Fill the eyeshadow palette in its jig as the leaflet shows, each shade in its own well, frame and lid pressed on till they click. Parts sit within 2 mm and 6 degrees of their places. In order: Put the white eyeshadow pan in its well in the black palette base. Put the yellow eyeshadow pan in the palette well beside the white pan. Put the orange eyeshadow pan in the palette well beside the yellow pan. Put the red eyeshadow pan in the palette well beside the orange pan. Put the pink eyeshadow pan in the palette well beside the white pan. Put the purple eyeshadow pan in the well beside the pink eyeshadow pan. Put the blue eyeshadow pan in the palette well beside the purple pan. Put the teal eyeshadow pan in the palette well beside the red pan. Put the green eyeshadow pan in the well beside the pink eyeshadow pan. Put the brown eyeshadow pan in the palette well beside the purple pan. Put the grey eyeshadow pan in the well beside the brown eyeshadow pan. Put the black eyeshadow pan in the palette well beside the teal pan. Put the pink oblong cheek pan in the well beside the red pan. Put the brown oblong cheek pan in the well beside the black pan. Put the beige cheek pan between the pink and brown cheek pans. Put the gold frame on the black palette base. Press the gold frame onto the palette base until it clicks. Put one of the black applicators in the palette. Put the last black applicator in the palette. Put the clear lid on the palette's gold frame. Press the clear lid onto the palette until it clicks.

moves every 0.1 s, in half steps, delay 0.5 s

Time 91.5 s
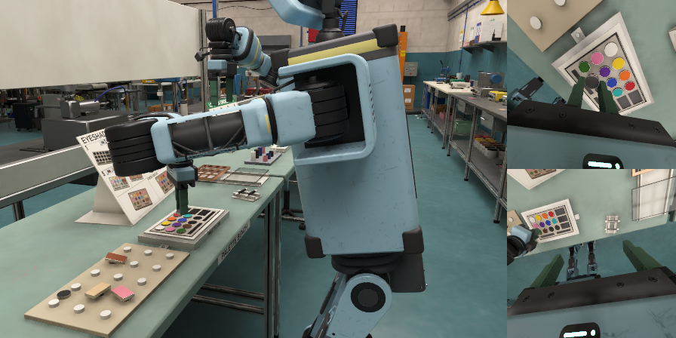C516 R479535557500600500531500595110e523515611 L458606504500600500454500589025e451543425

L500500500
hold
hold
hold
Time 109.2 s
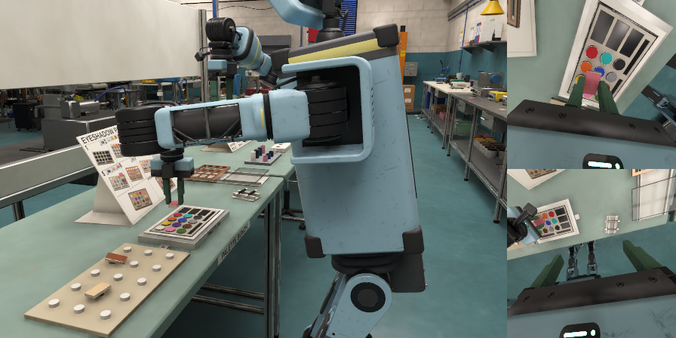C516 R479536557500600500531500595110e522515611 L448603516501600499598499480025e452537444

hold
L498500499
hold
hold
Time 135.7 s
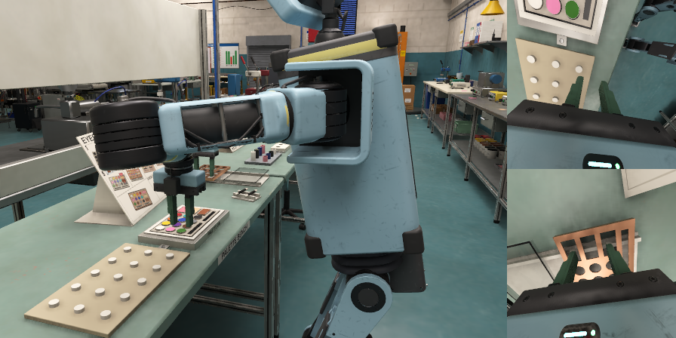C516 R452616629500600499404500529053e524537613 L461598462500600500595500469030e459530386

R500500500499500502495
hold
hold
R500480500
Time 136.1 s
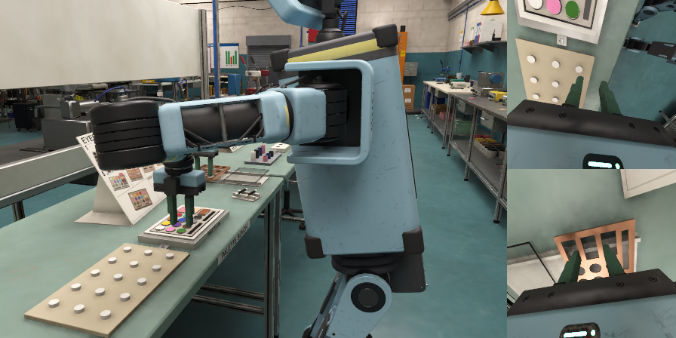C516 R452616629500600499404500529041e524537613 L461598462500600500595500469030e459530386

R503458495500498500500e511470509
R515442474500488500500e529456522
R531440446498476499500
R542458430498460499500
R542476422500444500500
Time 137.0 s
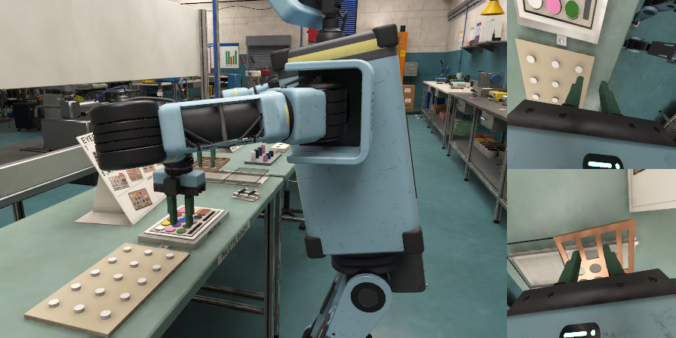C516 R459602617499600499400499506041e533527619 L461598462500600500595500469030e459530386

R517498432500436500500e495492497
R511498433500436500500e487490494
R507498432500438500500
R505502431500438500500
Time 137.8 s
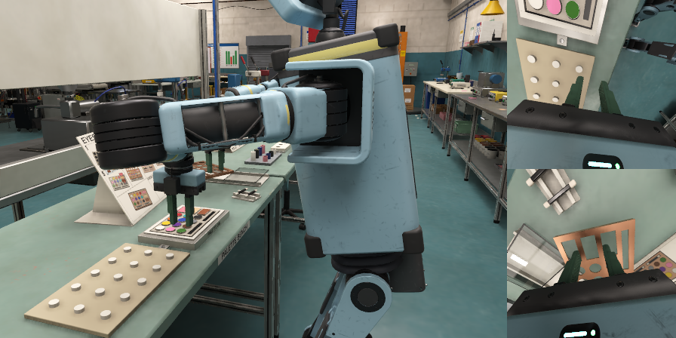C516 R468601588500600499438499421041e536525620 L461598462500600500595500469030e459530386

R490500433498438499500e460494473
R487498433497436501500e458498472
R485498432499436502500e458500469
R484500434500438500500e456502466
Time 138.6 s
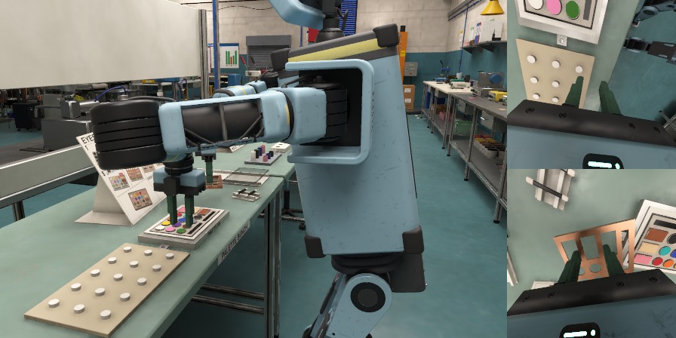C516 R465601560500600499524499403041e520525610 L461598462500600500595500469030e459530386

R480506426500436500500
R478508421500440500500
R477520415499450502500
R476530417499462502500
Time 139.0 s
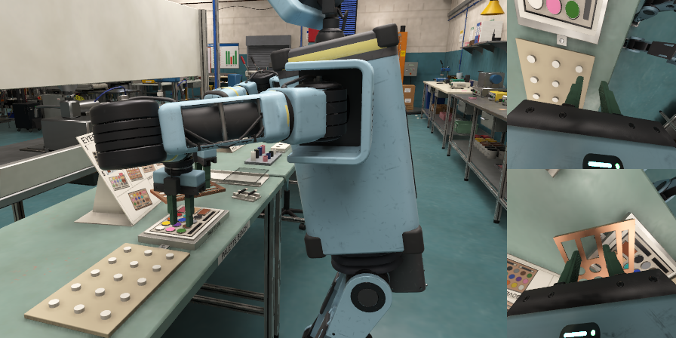C516 R461601545500600499566499425041e511525602 L461598462500600500595500469030e459530386

R486538442500478500500
R494536472
R498522492499498502500
hold
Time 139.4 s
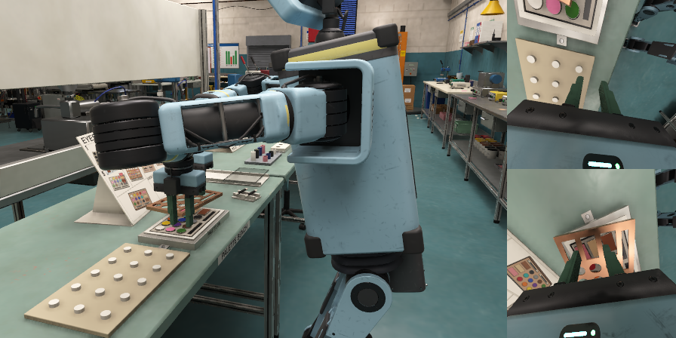C516 R456605526500600499593499464041e501528589 L461598462500600500595500469030e459530386

R499500502
hold
hold
hold
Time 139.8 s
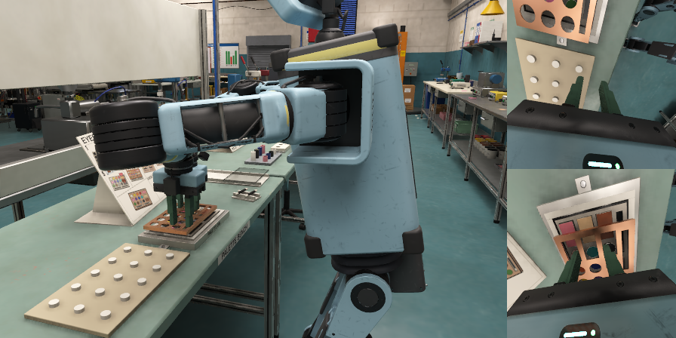C516 R455610520500600499596500471041e497532581 L461598462500600500595500469030e459530386

R502500501
hold
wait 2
R503502509
R508504517
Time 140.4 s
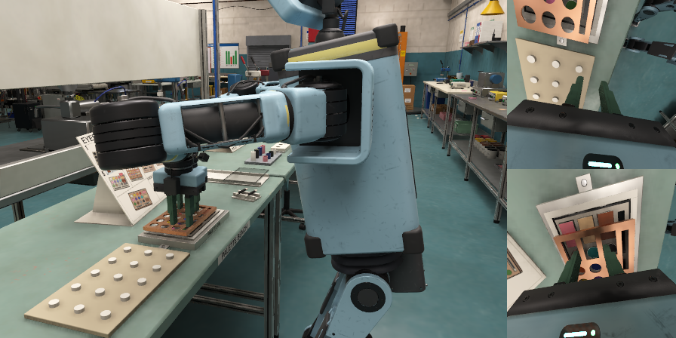C516 R455610520500600499596500471041e497532582 L461598462500600500595500469030e459530386

R507506522
R508506520502500501500
R508510517
R504512512e503498507
R503510507
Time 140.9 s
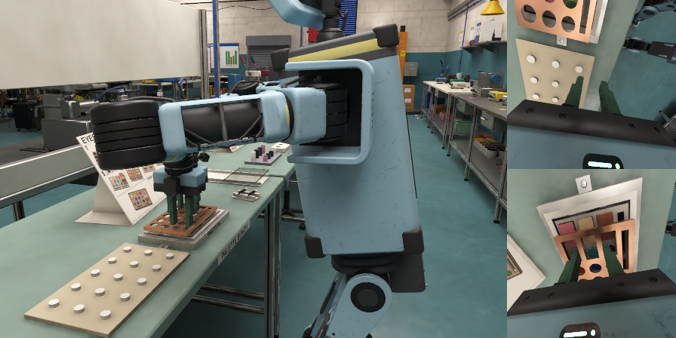C516 R455611522500600499596500470041e498533583 L461598462500600500595500469030e459530386

R501504503
R501504503
hold
hold
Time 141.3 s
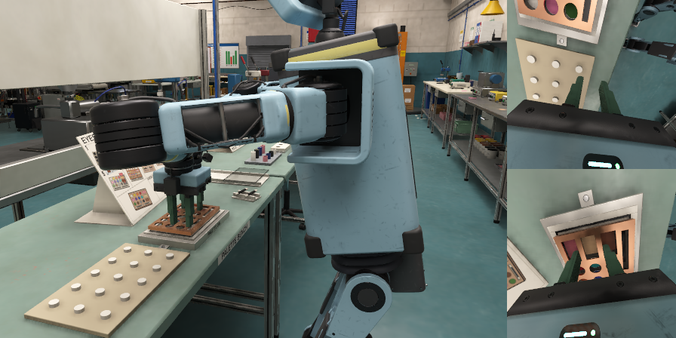C516 R457613526499600500596501470041e499533586 L461598462500600500595500469030e459530386

hold
hold
hold
hold
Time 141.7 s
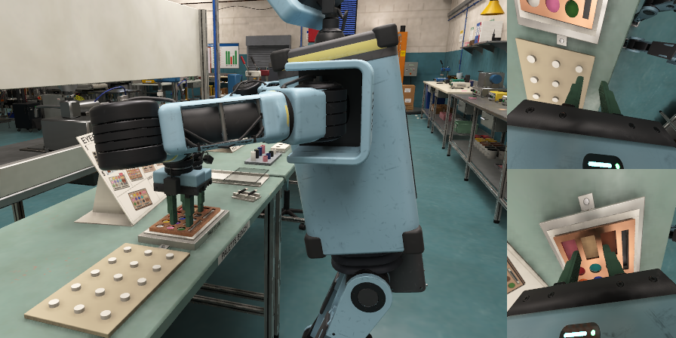C516 R457614526500600500595500470041e499533586 L461598462500600500595500469030e459530386

hold
hold
hold
R500504500
R498504499
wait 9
R498504496
hold
hold
hold
hold
hold
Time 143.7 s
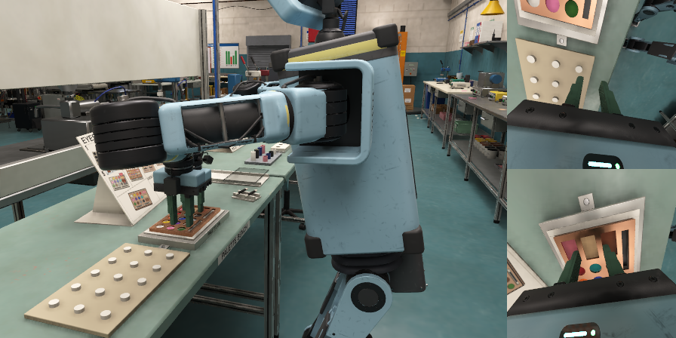C516 R457614526500600500596500470041e499533586 L461598462500600500595500469030e459530386

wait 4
R498502496500500500510
R498500496500500500506
hold
R501496498
R499486494
R497474486
R494476465
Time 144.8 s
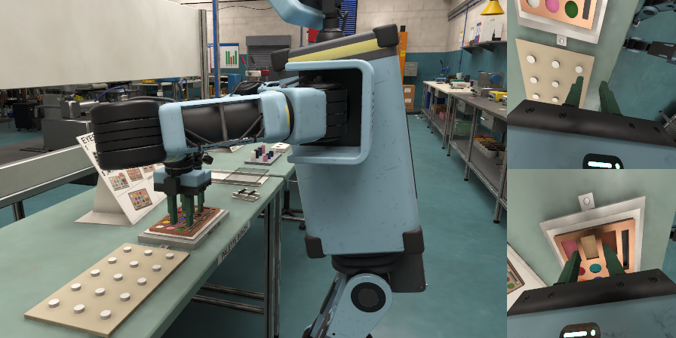C516 R457614526500600500595500470050e499533585 L461598462500600500595500469030e459530386

R493486442
R490498421
R488504403
R497500491500500500500 B500500500
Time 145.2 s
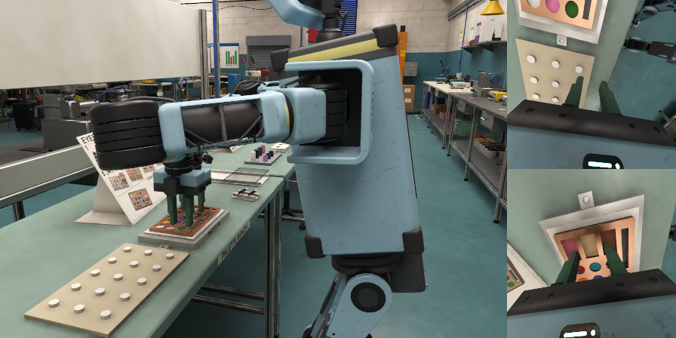C516 R457611525500600501595501470047e499531585 L461597462500600500595500469030e459530386

R497496491496500502500
hold
R499502494494502501500
hold
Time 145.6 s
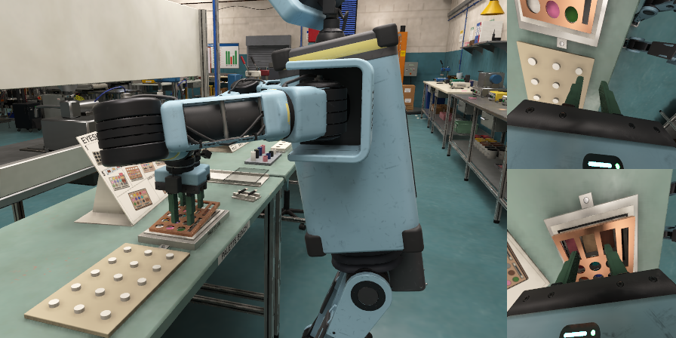C516 R457610525502600509595501469047e496531579 L462597464500600499595500469030e458530387

hold
hold
hold
hold
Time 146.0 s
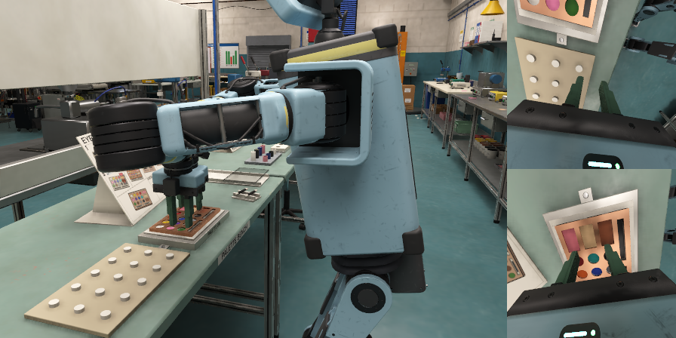C516 R456610522502600509595501470047e496530579 L461598461500600500595500469030e459530386

hold
R500498486497500501500
R499496466494500501500
R496500452492500502500
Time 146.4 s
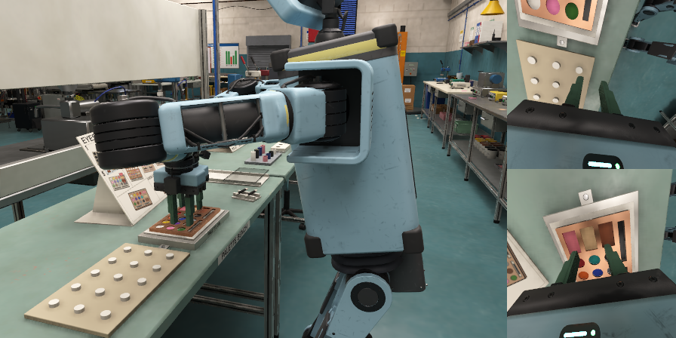C516 R456610523502600508595501469047e496531580 L461598462500600500595500469030e459530387

R496506449489500502500
R497512462
R498516482
R499512494
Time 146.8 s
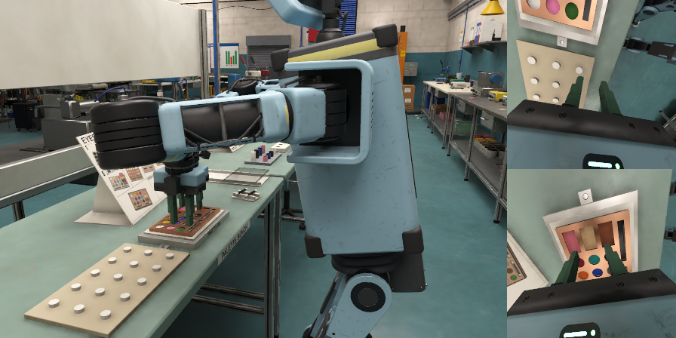C516 R456610521501600506595501469047e496531579 L461598463500600500595500469030e459530387

hold
hold
R502502501
R500508500
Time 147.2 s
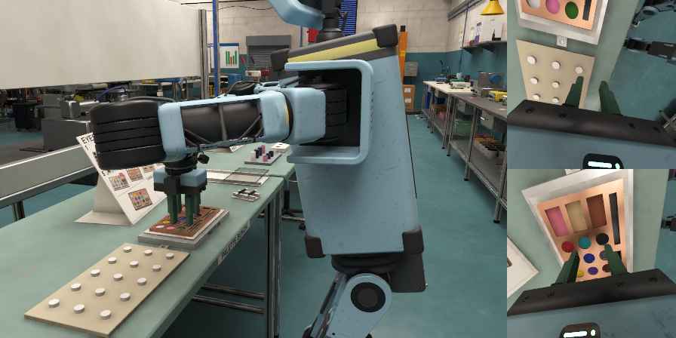C516 R455612512500600501595500469047e494534575 L461598462500600500595500469030e459530387

R500512500
R500514500
R500518500
R500522500
R500526500
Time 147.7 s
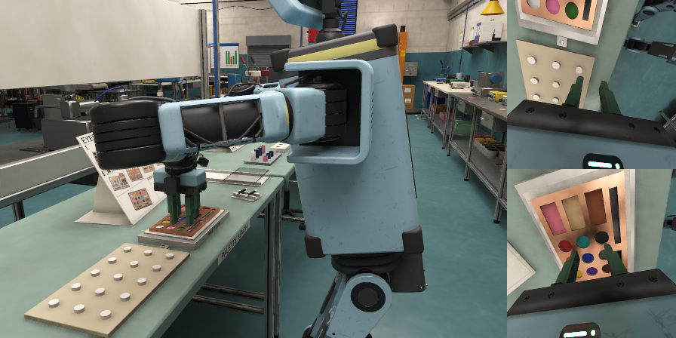C516 R455612512500600500595500469047e494534574 L461598462500600500595500469030e459530387

R500526500
R500526500
R500528500
hold
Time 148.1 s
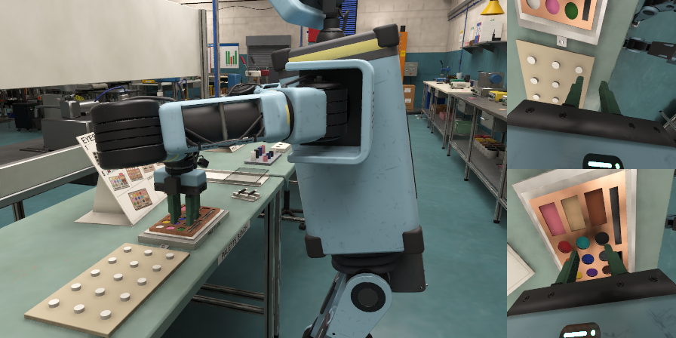C516 R455613512500600500595500469047e494535574 L461598462500600500595500469030e459530387

hold
R502506501 L493494496
R506484509 L492486490
R522464539500502500500 L493480486
R539450572499504502472 L494476484
R554462596497508501500 L495472482
R559476607498510499500 L494470477
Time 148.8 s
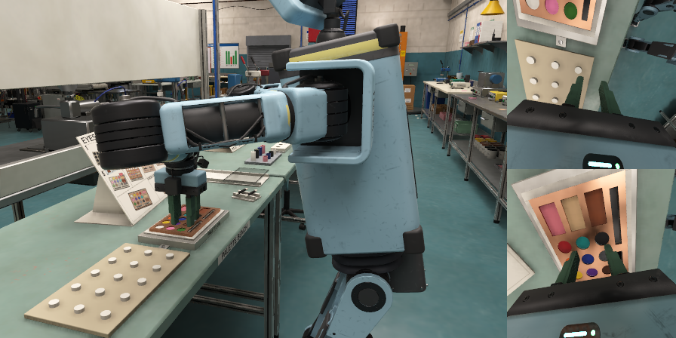C516 R455613512500600500595500469047e494535574 L461598462500600500595500469030e459530386

R561486610501512498500 L488466471
R561492610501512498500e583482592 L488462468
R564496610498512499500e592484586 L489462466
R563498612498510499500 L488462468
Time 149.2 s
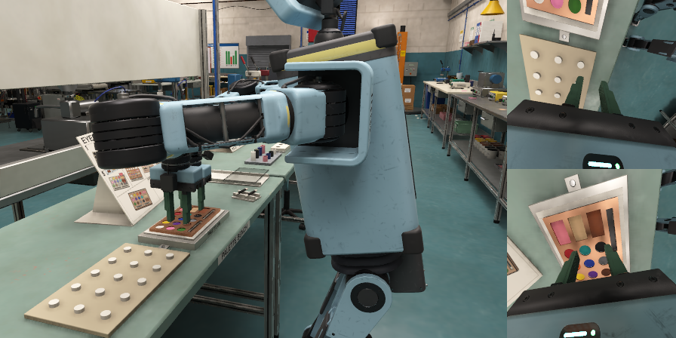C516 R463605526499600500594500466027e501529590 L460592458500600500595500469030e461528382

R563504612501510498500 L490466472500500500500
R559510609501512498500 L491470474
R556520600501510498500 L493476478
R549528585500506500500 L492478483
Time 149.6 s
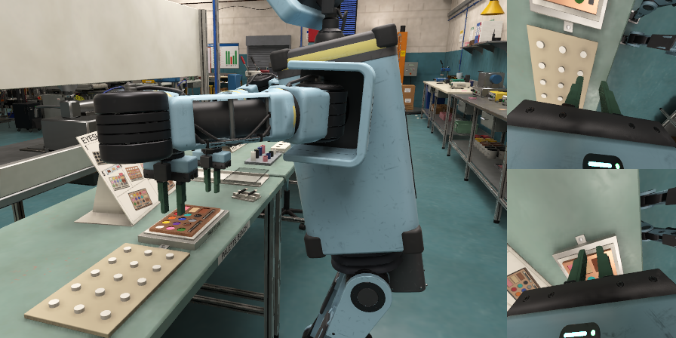C516 R474603547499600500591500459019e520525610 L457585453500600500595500469030e465524376

R533536558e554508517 L494484487
R516538530 L497490491
R505524511501500498500 L497496493
hold
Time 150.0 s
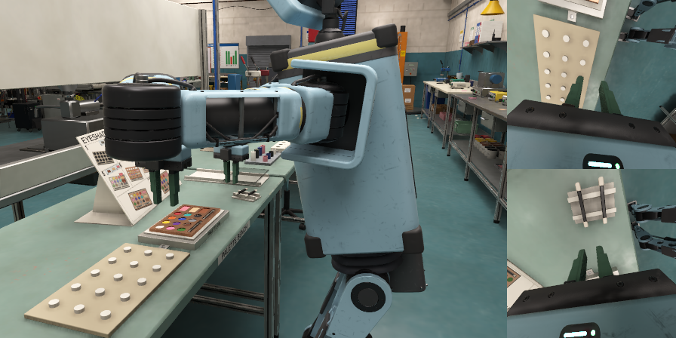C516 R487604571500600499587500452019e543526623 L455578447500600500595500469030e469522371

hold
hold
hold
hold
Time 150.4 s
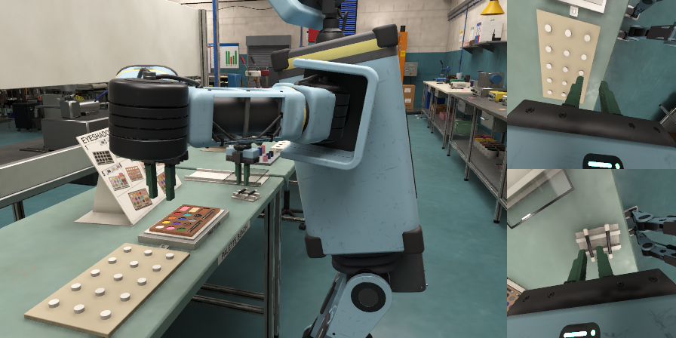C516 R493611581500600499587500450019e551528626 L454575444500600500595500469030e471522369

hold
R494512498 L500500500
R492520497500502500500
R495524497
R498520499
R500512500
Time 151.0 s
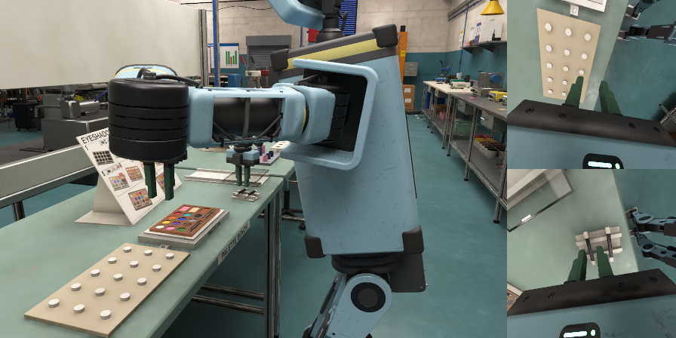C516 R493611581500600500587500450019e550528626 L454575444500600500595500469030e471522369

hold
hold
R500500500500500500487
hold
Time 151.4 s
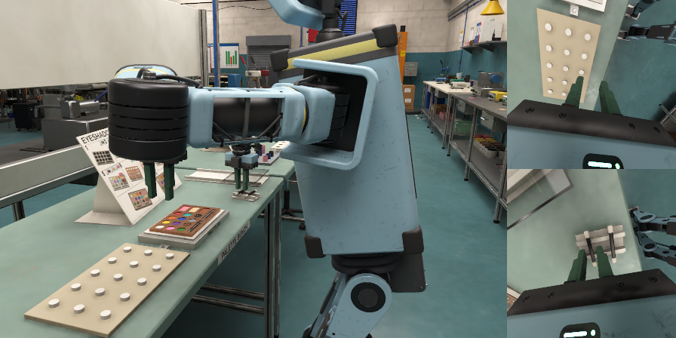C516 R492616581500600500586500449019e548530625 L454575444500600500595500469030e471522369

hold
hold
hold
hold
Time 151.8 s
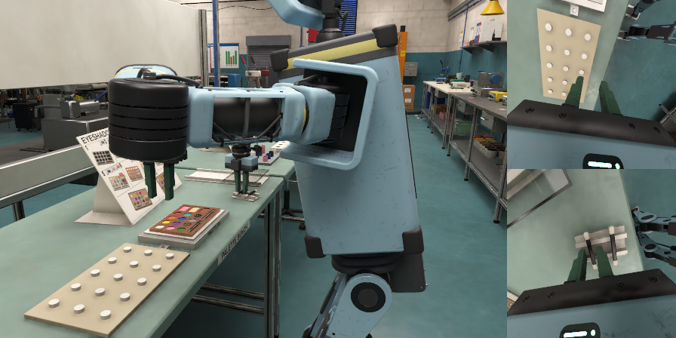C516 R492616581500600500586500449012e548530625 L454575444500600500595500469030e471522369

R500482500
R497462493
R487450462500498500500
R476450431500496500500
R465460405501494498500e416482468
R461474390501492498500e399484454
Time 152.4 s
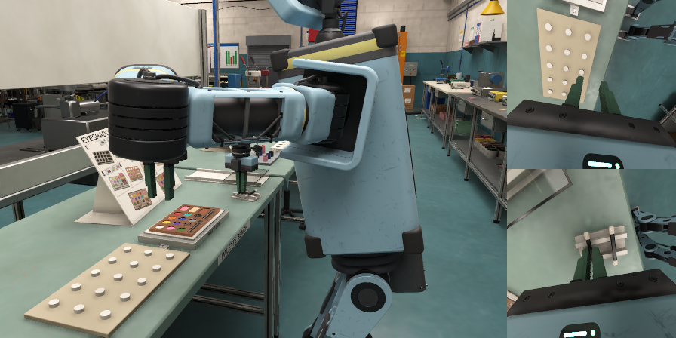C516 R492615581500600500586500449006e548530625 L454575444500600500595500469030e471522369

R461484382500490500500e393492441
R459488381500490500500e397498431
R459490381500490500500e402500423
R458492383499488502500e411502414
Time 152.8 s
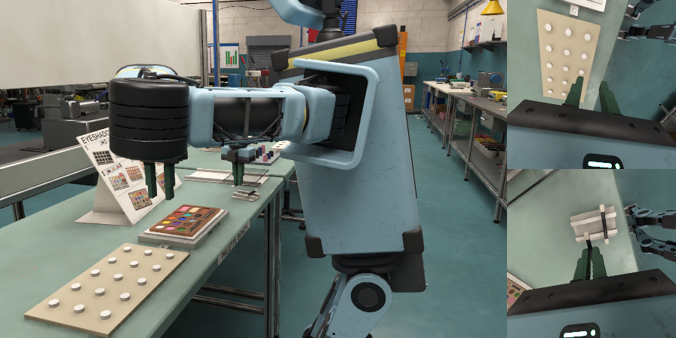C516 R486604565500600500588500452006e538526621 L454575444500600500595500469030e471522369

R461496382500488500500
R461498382500490500500
R458502383499490502500
R460506384499490502500
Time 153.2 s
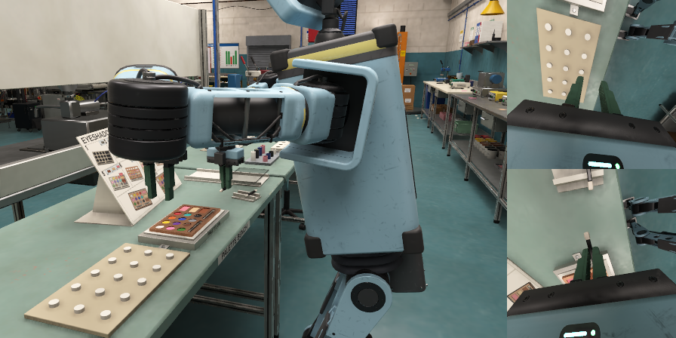C516 R478601539500600500591500459006e515525606 L454575444500600500595500469030e471521369

R465516395499492502500
R470526412
R479534445500498500500
R489536476
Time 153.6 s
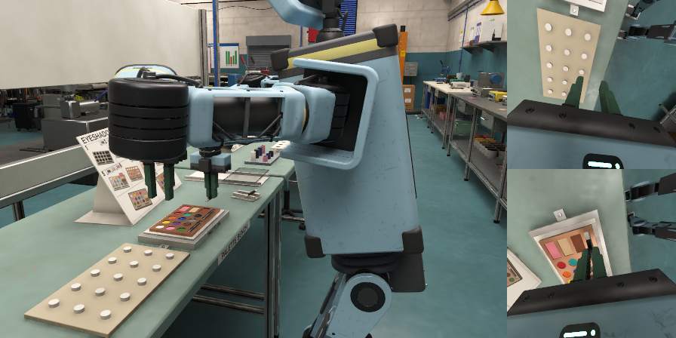C516 R469602513500600500594500467006e499527585 L454575444500600500595500469030e471521369

R496524495
R500508500
hold
R500500500499500502500
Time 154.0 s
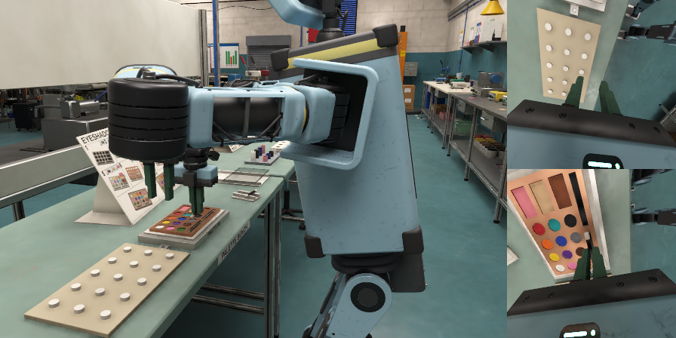C516 R464606497501600501595499470006e491532567 L454575444500600500595500469030e471521369

hold
hold
hold
R500506500
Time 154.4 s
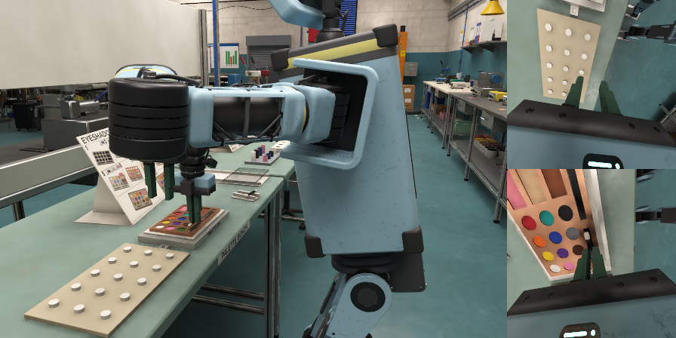C516 R463609497501600500595500470006e491534566 L454575444500600500595500469030e471521369

R500510500e499498497
R500512500
R499512502
R499514502
R500512500
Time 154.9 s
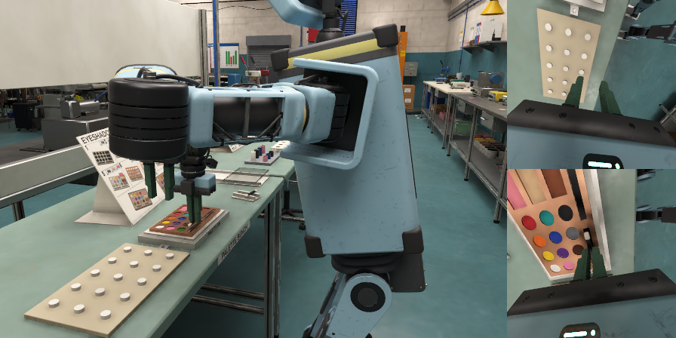C516 R463610497500600500595500470006e491535566 L454575444500600500595500469030e471521369

R500506500499498502500
hold
R500500500500500500500
hold
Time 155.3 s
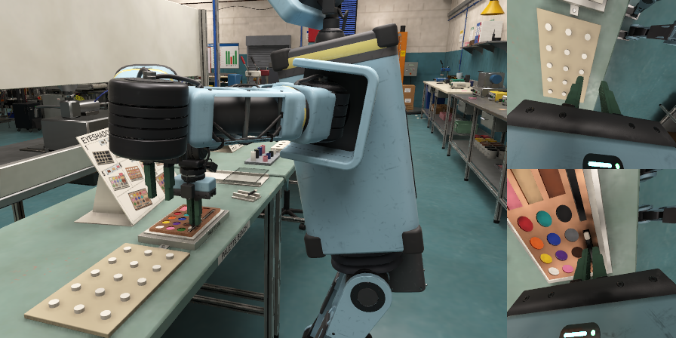C516 R463613497500600500595500470006e491535565 L454575444500600500595500469030e471521369

hold
hold
hold
R500500500500500500508
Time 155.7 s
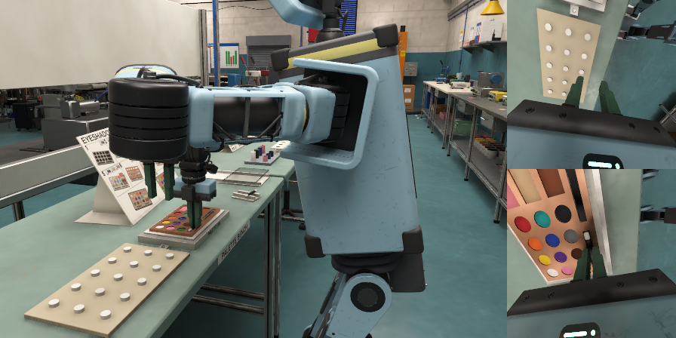C516 R463613497500600500595500470006e491536565 L454575444500600500595500469030e471521369

hold
hold
hold
hold
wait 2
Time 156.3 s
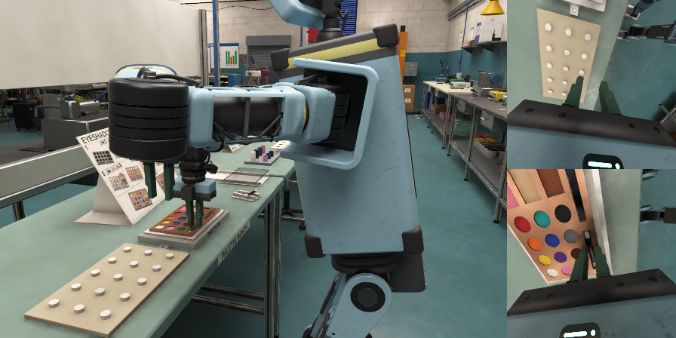C516 R463613497500600500595500470014e491536565 L454575444500600500595500469030e471521369

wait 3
R501480503
R503460509
R517452536500502500500
R533456565
R543466591500506500500
R548478604501510498505
R554488610499510497500
R554494610499510497500
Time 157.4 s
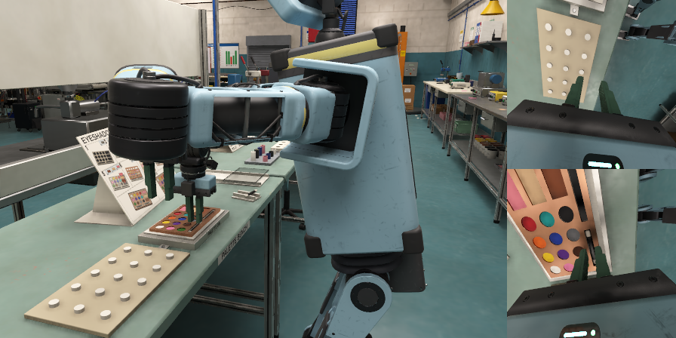C516 R465606500499600500595500470014e492531570 L454575444500600500595500469030e471521369

R554498610501510498500e576486594
R554500610501510498500e585486588
R554502610501512498500e595492585
R554504610501512498500e605498580
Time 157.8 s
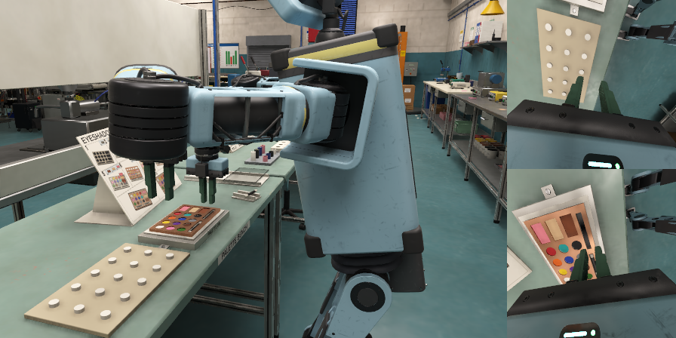C516 R473601518499600500594501465019e503527592 L454575444500600500595500469030e471521369

R552508609500510500500e610500569
R551512607500508500500e614502557
R548524597501508498500e604510543 L500500500
R538530583
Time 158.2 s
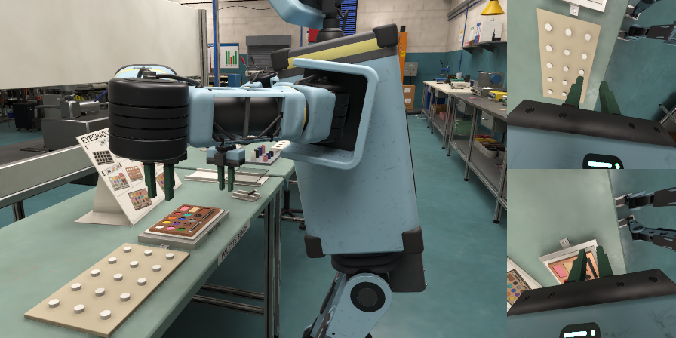C516 R486601545500600500590500457019e521524611 L454575444500600500595500469030e471521369

R527538554501502498500
R514536526
R503522509
hold
